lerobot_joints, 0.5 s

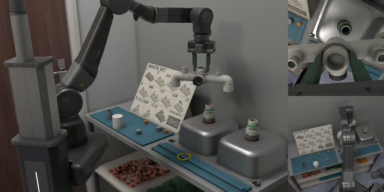R joints 51 40 56 0 84 138, 382 -504 359, 0 1 -100, -17 -99 -1, 45. Torso joints 470. Base. Camera -1185 -648 781, 91 24 -33, 24 -97 -5
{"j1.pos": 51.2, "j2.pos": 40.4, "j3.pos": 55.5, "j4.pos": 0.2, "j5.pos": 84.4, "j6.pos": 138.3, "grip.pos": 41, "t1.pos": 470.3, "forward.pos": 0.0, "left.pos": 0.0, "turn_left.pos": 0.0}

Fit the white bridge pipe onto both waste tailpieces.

{"j1.pos": 61.5, "j2.pos": 51.9, "j3.pos": 42.9, "j4.pos": 0.0, "j5.pos": 85.1, "j6.pos": 153.0, "grip.pos": 32, "t1.pos": 470.3, "forward.pos": 0.0, "left.pos": 0.0, "turn_left.pos": 0.0}
